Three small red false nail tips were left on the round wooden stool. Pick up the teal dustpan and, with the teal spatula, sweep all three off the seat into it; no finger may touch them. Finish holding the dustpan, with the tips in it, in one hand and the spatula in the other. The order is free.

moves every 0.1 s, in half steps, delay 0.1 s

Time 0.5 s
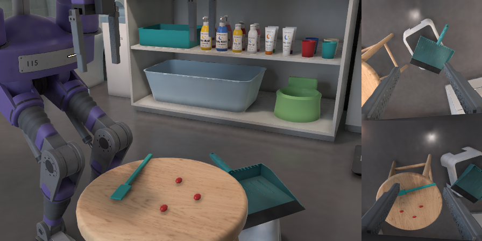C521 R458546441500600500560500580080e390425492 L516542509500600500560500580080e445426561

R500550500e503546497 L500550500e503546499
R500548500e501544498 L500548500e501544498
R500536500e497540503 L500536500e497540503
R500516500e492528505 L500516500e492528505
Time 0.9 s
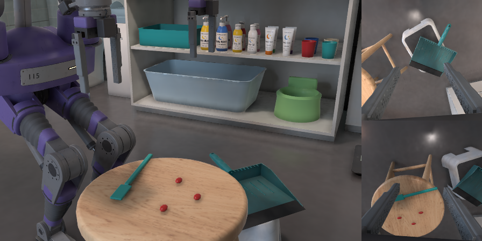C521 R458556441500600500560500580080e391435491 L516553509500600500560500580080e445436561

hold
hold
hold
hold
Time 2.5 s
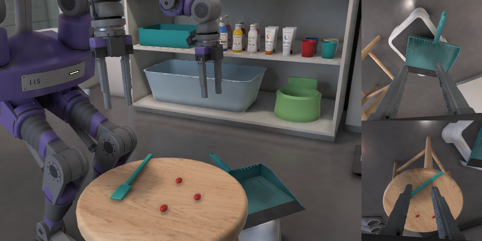C521 R467566439506599488590500544032e396442490 L523587518507599492575500567050e460450555

R522524493491534496500 L519582524495514496500
R522524493491534496500 L521582525495514496500
R520522492491534496500 L519582524495514496500
R519522494490534498500 L519582524495514496500
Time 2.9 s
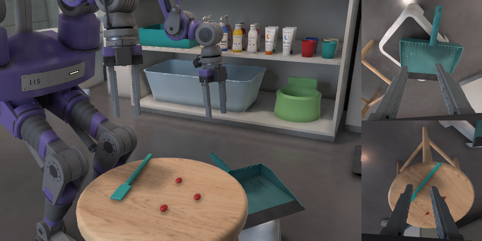C521 R472571437504598479598500520032e401445488 L528605523509599487581500558050e472462552

R519522494489534500500 L519582524493514495500
R519522494489534500500 L519582524493514495500
R519524494492534499500 L519584522495514496500
R518530492491532501500 L520586520494512498500
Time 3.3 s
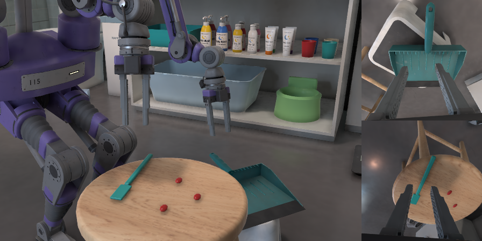C521 R476576436498596472600500494032e408450487 L532623529511598481587500549050e483477552

R515536489491528501500 L517588517494512498500
R511538489493522502500 L515580510496508499500
R504538489496516500500 L511566504498506499500
R502530490 L506542500
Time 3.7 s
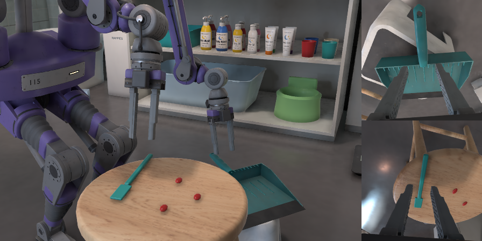C521 R479584434491594467597500475032e415457485 L536641531511597477590500543050e491495554

R498518493500502500500 L503522499
L501508498
hold
R500500500
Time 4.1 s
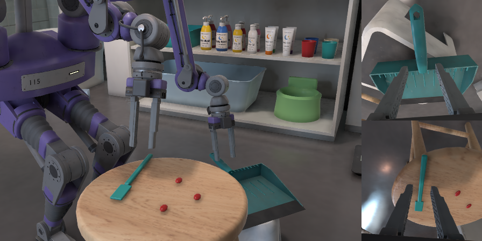C521 R479587433491594467596500473032e418461483 L536645531511597477591500542050e493502554

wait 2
R501506498 L501506496
R500512496 L502516494
R498522493 L504530491
R497532490 L505540487
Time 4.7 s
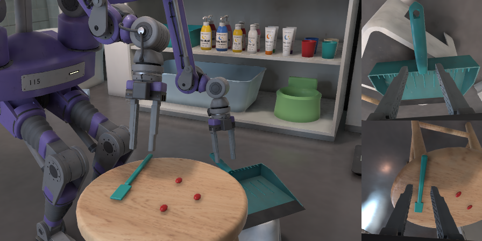C521 R479589432491594467596500473032e419461483 L537647531511597477591500542050e493503554

R496536488 L505544487
R496534488 L504542489
R497524490 L505532493
R498516495 L503518497
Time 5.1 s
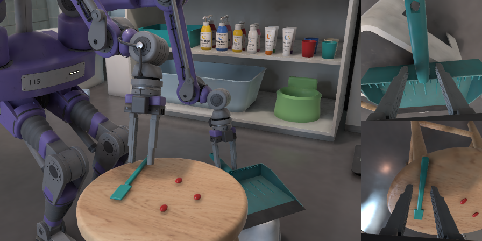C521 R478596430491594467596500473032e421466480 L538656528510597477591500542050e493512552

L501508498
hold
hold
R500500500500500500468 L500500500500500500460
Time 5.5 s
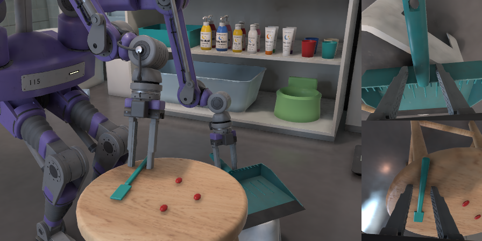C521 R478598429491594467596500473032e422467479 L538658527510597477591500542050e493515552

L500500500500500500460
L500500500500500500460
hold
L500500500500500500464
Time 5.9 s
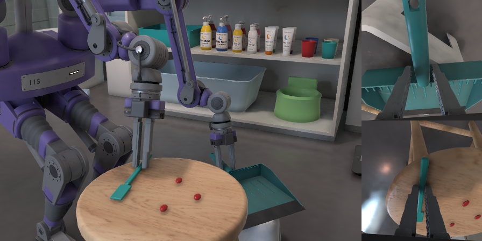C521 R478598429491594467596500473010e422467479 L538658527510597477591500542029e493515552

hold
hold
hold
hold
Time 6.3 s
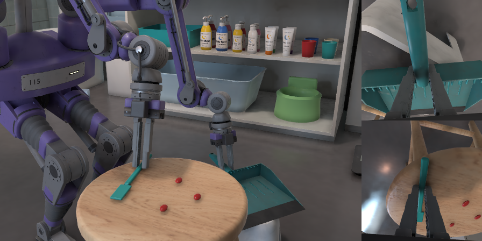C521 R478598429491594467596500473010e422467479 L538658527511597477591500542023e493515552

hold
hold
R500494500 L500494500
R500488500 L500486500
R500480500 L499470497498502499500
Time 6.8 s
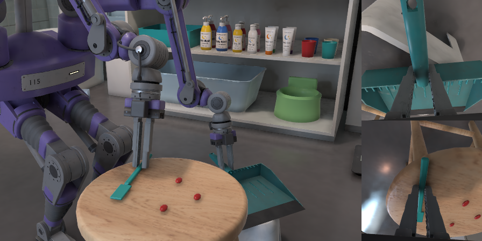C521 R478597429491594467596500473010e422467480 L538658528510597477591500542023e493515552

R500476500 L498458495498506499500
R499478497500498500500 L497446486496512499500
R498484495500492500500 L494438476496520499500
R495490490500484500500 L490434469494528498500
